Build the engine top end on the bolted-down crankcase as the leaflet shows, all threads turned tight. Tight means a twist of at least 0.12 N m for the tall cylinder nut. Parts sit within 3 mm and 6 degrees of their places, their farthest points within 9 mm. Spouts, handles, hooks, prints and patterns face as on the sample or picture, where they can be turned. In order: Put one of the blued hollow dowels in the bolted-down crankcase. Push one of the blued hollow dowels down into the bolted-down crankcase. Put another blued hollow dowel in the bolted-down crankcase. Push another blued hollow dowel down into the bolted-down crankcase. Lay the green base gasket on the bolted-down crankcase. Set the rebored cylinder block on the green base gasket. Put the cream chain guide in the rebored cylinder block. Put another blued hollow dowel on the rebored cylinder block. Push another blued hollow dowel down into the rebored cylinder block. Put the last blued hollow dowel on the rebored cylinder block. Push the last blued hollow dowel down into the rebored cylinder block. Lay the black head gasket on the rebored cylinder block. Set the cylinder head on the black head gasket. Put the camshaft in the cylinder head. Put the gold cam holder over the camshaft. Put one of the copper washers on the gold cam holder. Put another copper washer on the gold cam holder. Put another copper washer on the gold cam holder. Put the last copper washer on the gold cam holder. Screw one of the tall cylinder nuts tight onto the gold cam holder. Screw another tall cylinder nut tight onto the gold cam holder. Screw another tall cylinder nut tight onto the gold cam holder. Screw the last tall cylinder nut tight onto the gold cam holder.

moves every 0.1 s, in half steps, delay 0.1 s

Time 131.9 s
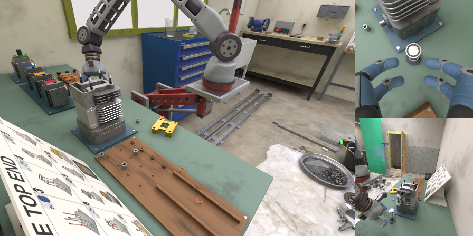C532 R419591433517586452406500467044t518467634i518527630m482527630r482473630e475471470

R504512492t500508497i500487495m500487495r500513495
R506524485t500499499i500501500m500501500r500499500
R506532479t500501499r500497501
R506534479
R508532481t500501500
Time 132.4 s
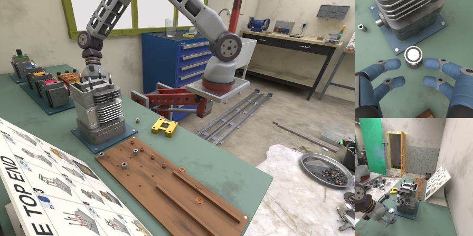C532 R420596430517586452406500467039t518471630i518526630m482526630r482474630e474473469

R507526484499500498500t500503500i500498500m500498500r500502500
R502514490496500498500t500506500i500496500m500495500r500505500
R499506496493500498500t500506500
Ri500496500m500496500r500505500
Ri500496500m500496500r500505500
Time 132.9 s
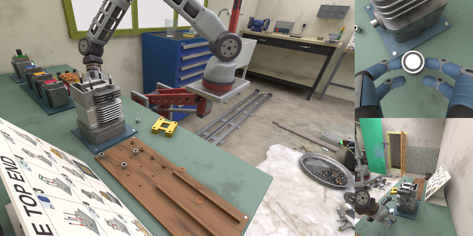C532 R421600427518584449406500467031t518477630i518524630m482524630r482477630e472477467

Rt500501500i500496500m500496500r500505500
R500500500499500498500t500502500i500496500m500496500r500505500
Rt500503500i500496500m500496500r500505500
Rt500504500i500496500m500496500r500505500
Rt500504500i500496500m500496500r500505500
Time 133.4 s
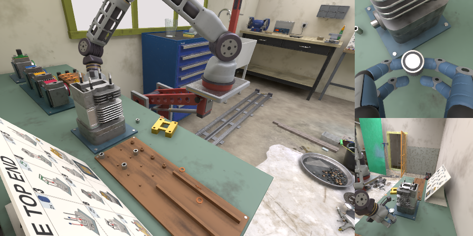C532 R421600427519584449406501467022t518480630i518519630m482518630r482484630e471477467

Rt500504500i500496501m500496501r500505500
Rt500504500i500496501m500496501r500505500
Rt500504500i500496500m500495500r500505500
Rt500498500i500500499m500495500r500505500
Rm500495500r500505500
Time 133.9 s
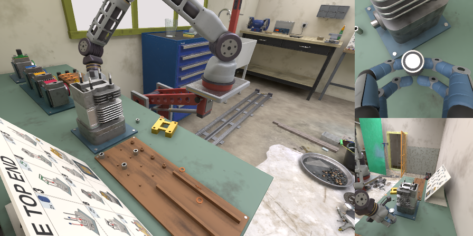C532 R421600427519584449406501467015t518484631i518515631m482512631r482491631e471477467

Ri500500499m500495500r500504500
R501496502m500495500
R501488502t500503499i500498499m500498499r500502499
R500480500t500507497i500492496m500493495r500507495
R500474500t500511495i500487493m500489492r500512492
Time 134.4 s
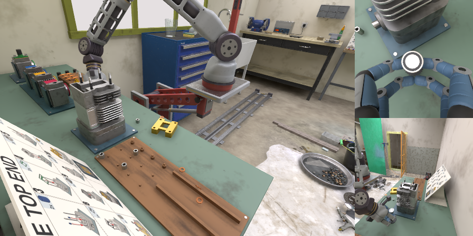C532 R421600427519584449406501467018t518482631i518516631m482508631r482494631e472476467

R500464500503496507500t500511494i500486492m500488491r500513491
R502448499509488518500i500485492m500488492
R501424494519474536500t500511494i500484491m500486491r500514491
R504406492527462553500m500486492
R504396486534452565500i500484492
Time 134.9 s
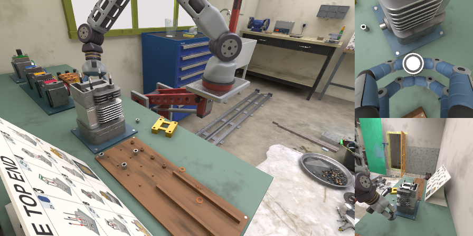C532 R421589427512589456409492459014t518485631i518515630m482507630r482496630e479467466

R506402485535446569500
R506408479535442569500
R508414478533440569500
R507416471529438567500
R506420469526438567500
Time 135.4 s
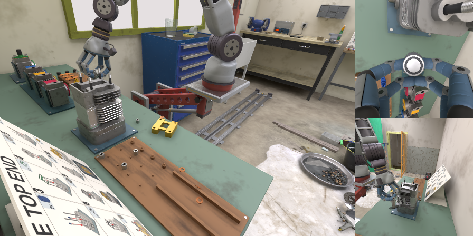C532 R421564423468592480458467415014t518485631i518515631m482507630r482496629e507446460

R510424461524436565500
R513428453522434565500
R518438439518430563500
R526450425513428561500
R540468413510428554500
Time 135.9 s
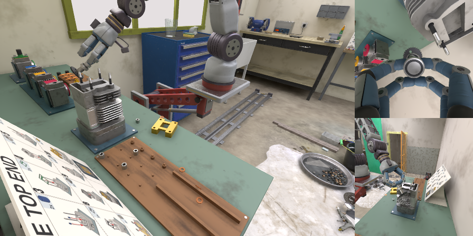C532 R423546411436569466529480406014t518485631i518515631m482507630r482496629e524438462

R552486412507432543500
R551498423505444532500
R538502446502462519500
R522502470499478508500
hold
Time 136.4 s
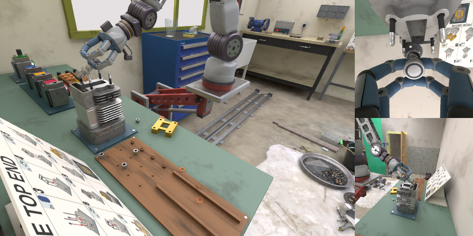C532 R433543393440553440570499429014t518485631i518515631m482507630r482496629e525438460

hold
hold
hold
R501498502493496508500
R503498503486492514500
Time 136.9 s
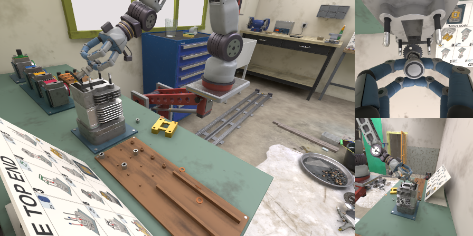C532 R434543391442552437573499432014t518485631i518515631m482507630r482496629e524438460

R504498505483488517500t501510495i500483490r500513492
R503498503481488515500
R501498502488492510500
hold
hold
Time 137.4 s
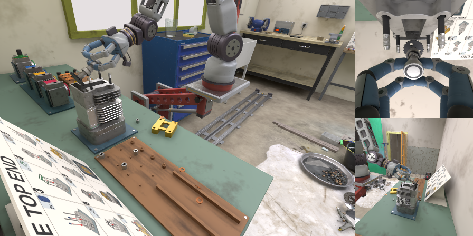C532 R435543391442537427578500438014t519485631i518515631m482506630r482496629e518440459

hold
R500510497500504500500
R499520496500508500500
R499528496
R498526501
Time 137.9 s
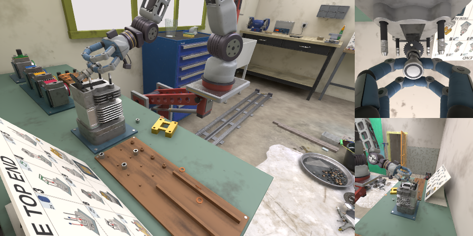C532 R435545391440536429576500435014t519485631i518515631m482506630r482496629e517441458

R501526502
R504522505
R504522505
R504518505
R503516503
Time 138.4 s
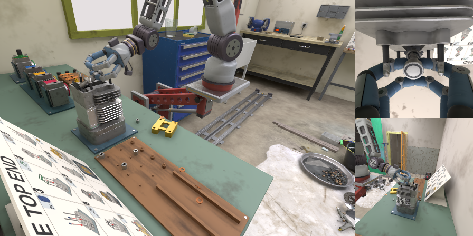C532 R435551392440537429576500435014t519485631i518515631m482506630r482496629e512444455

R501514502
R501514502
R500510500
R500504500
hold
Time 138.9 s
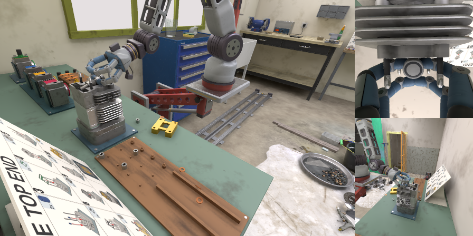C532 R435555392440536429576500435014t519485631i518515631m482506630r482496629e509446454

hold
R500502500t499514492i501480487m500483488r500517488
R499506498t499511494i501484490m500486491r500514491
Rt500504498i500494497m500495497r500505497
Rt500499500i500500501m500500501r500500501
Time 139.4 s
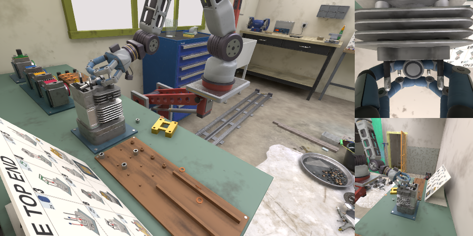C532 R435555392440536429576500435014t518485631i518515630m482507630r482496629e509446454

R500500500m500501500r500499500
Rt500498500i500501500
Rm500501499r500499499
Rt500497499i500503499m500502499r500497499
Rt500494500i500507500m500508500r500492500
Rt500489501i500511499m500513500r500485500
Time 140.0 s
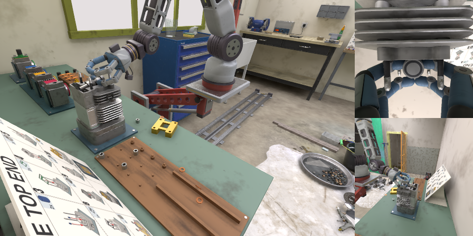C532 R435555392440536429576500435020t519481631i518517631m482509630r482493630e509446454

Rt500486501i500515500m500515501r500483501
Rt500487501i500514499
Rt500490501i500504500
Rt500500499i500497500m500503500r500496500
Rt500504499r500498500
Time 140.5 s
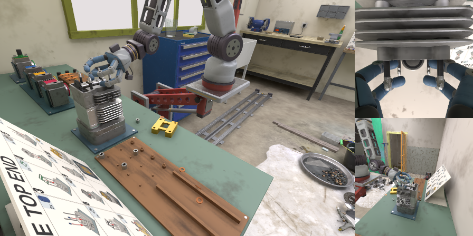C532 R435555392440536429576500435050t519466631i518532630m482525631r482475631e509446454

R501494502i500496501
R505480506t500504500i500497501
R513460510501500502500t500504500i500498500
R524446514503500503500i500497499m500497499r500503499
R549450507510498502500t500500502i500500501m500499501r500501501
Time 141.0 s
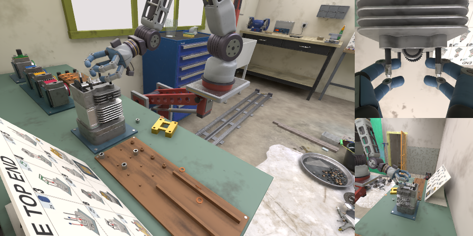C532 R437550393439537429576501435039t519472630i518527631m482526631r482474631e512444456

R577468494520494499500t500489511i500512510m500511510r500489510
R604498483533490494500t500477514i500522514m500523514r500477514
R615530484545488489500t500473513i500525513m500526513r500474513
R615556492551486484500i500521507m500523507r500477507
R605576503558486479500t500490502
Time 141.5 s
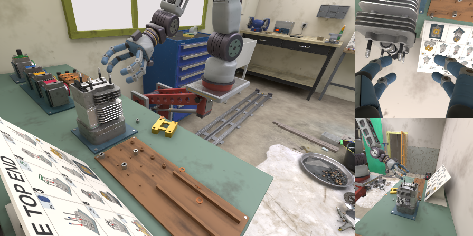C532 R456548392444552435580512441077t519452644i518545644m482544644r482456644e533435461

R594590514561486471500i500506501
R583598520563486467500
R569600524561488464500
R560598523554490462500
R556594522548492461500
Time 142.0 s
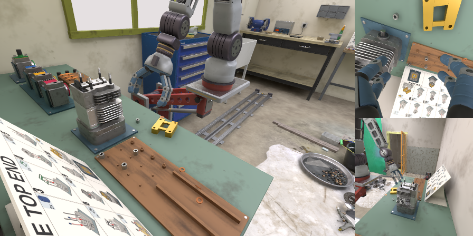C532 R481573397471591471590516460099t519443647i518558647m482557646r482442646e536436455

R556594522543492460500
R552592522539492463500
R541574519530494470500
R524548511519496482500
R509520505508498491500
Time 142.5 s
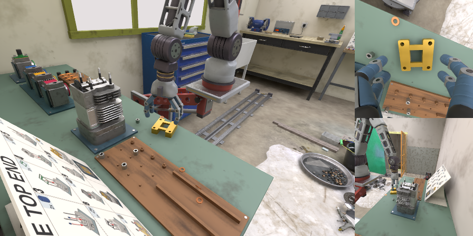C532 R494594403500600501595500469099t519443647i518558647m482557646r482442646e523446436

R504508502
hold
R500500500
hold
hold
R500514500
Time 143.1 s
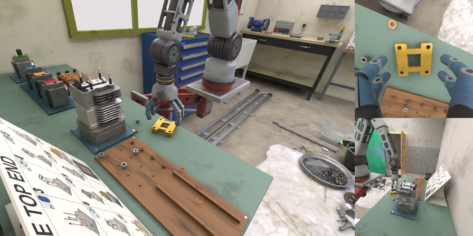C532 R495596403503600503595498470099t519443647i518558647m482557646r482442646e521448434

R501530502
R501540502
R501538502
R501536502
R501530502t500503500i500498500m500498500r500503500
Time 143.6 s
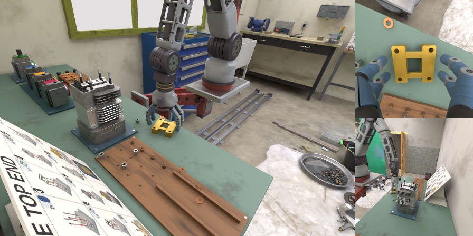C532 R495602404503600503595498470099t519443647i518558647m482557646r482442646e517452430

R500516500498500504500t500507500i500495500m500494500r500506500
R500506500495500507500t500510500i500491500m500491500r500509500
R503500500494500505500t500509500i500489500m500495500r500506500
Rt500506500i500495500m500495500r500506500
Rt500494500i500499500m500499500r500501500
